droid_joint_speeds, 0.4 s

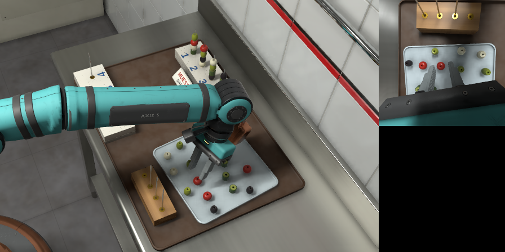R joints 29 14 85 -10 99 -29, 630 -358 63, -36 1 -93, 0 100 1, 30. Camera 109 -810 1132, 44 42 -79, 74 -67 5

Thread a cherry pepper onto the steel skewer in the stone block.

[0.00, 0.00, 0.01, 0.00, 0.00, 0.00, 0.72]
